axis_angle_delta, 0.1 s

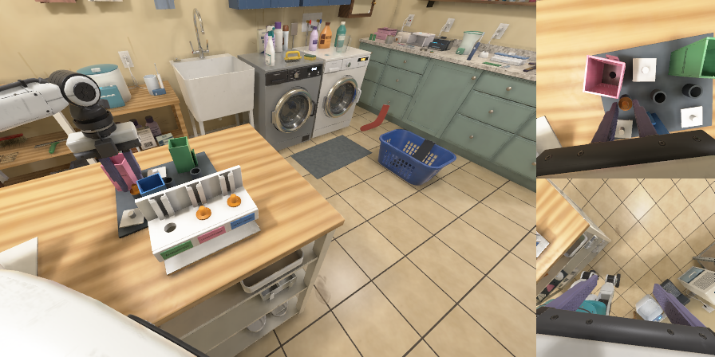R 359 -256 323, 0 0 -100, 0 -100 0, 128. L 381 541 61, -1 0 -100, 79 -62 -1, 33. Head 23 43. Camera 146 32 468, 67 28 -68, 39 -92 0

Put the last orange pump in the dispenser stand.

right position: 0.0 0.0 0.0
left position: 0.0 0.1 -0.9; rotation: 0.00 -0.99 0.12 0.3
head: 0.1 0.0
